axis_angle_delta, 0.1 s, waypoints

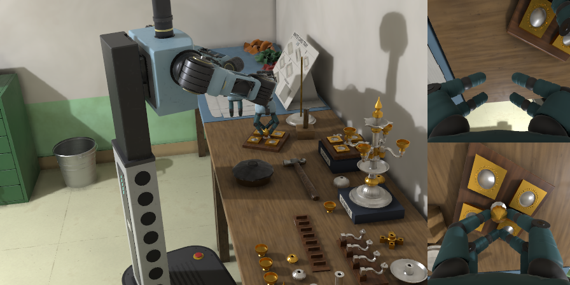R 467 86 50, -1 0 -100, -93 36 0, 20, tips 18 -18 130, 19 18 131, -19 5 126, -19 -4 126. L 396 223 76, 0 -1 -100, -39 -92 0, 34, tips 19 25 110, 19 -25 109, -19 -25 110, -19 25 110. Base. Camera -417 -1636 967, 32 84 -45, 92 -38 -6

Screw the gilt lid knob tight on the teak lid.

right position: 0.0 0.0 0.1; rotation: 0.79 -0.60 0.09 0.5; gripper: 0.6; thumb: 0.0 3.4 -2.0; index: 0.0 -4.8 -3.8; middle: 0.0 -3.3 -2.7; ring: 0.0 3.2 -2.7
left position: -0.1 0.1 -0.1; rotation: 0.33 0.41 -0.85 0.3; gripper: 3.4; thumb: 0.0 0.1 0.1; index: 0.0 -0.1 0.1; middle: 0.0 0.0 0.0; ring: 0.0 0.0 0.0
